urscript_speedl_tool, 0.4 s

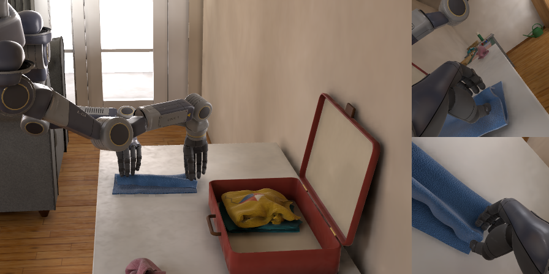R -31 821 1844, 3 93 -36, -9 36 93, 28, tips 15 26 124, 21 68 125, 4 68 125, -12 69 121, -28 70 110. L -240 821 1851, 7 83 -55, -11 56 82, 27, tips 15 -26 124, 21 -68 125, 4 -68 125, -13 -68 121, -27 -70 109. Base. Camera 858, 1 35 94, 100 -2 0

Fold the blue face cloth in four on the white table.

speedl(in_tool([0.000, -0.021, -0.037, -0.25, 0.01, 0.06]), a=5) # right
rq_move(152) # right
set_thumb([0.000, -0.012, 0.000]) # right
set_index([0.000, 0.011, 0.000]) # right
set_middle([0.000, 0.011, 0.000]) # right
set_ring([0.000, 0.014, 0.000]) # right
set_little([0.000, 0.011, -0.001]) # right
speedl(in_tool([-0.003, -0.025, -0.030, -0.37, 0.00, 0.00]), a=5) # left
rq_move(151) # left
set_thumb([0.000, 0.012, 0.000]) # left
set_index([0.000, -0.013, 0.000]) # left
set_middle([0.000, -0.012, 0.000]) # left
set_ring([0.000, -0.014, 0.000]) # left
set_little([0.000, -0.013, 0.000]) # left
set_base([0.000, 0.000, 0.000])
